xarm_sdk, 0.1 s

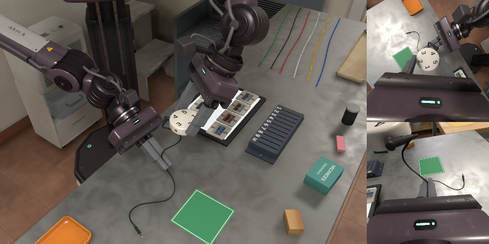R 663 111 61, 66 53 -53, 63 -78 0, 1. L 652 163 176, 7 -48 -87, -99 -14 0, 59. Camera 1152 71 632, -73 12 -68, 17 99 0
right.set_servo_cartesian([663.3, 111.2, 61.3, 179.7, -57.9, 39.0])
right.set_gripper_position(10)
left.set_servo_cartesian([651.8, 162.5, 175.6, -179.9, -29.2, -82.0])
left.set_gripper_position(454)

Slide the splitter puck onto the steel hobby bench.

right.set_servo_cartesian([688.6, 97.0, 62.6, 180.0, -55.7, 39.3])
right.set_gripper_position(3)
left.set_servo_cartesian([683.9, 168.0, 155.6, -180.0, -29.3, -72.0])
left.set_gripper_position(378)
